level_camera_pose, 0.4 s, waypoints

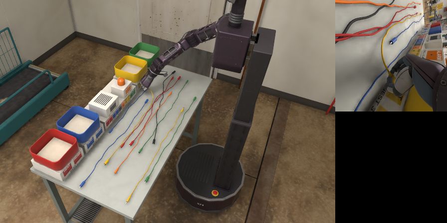R -105 1236 1475, -34 85 39, -41 24 -88, 2, tips 15 28 90, 15 48 92, 6 37 53, -9 36 47, -18 35 43. Base. Camera 1262, 3 70 71, 100 -4 0
R474809619466585539459524412002t500500500i500500500m500500500r500500500l500500500 B500500500

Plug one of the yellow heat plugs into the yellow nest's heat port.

R474809619466585539459524412000t501507497i502492496l501500500
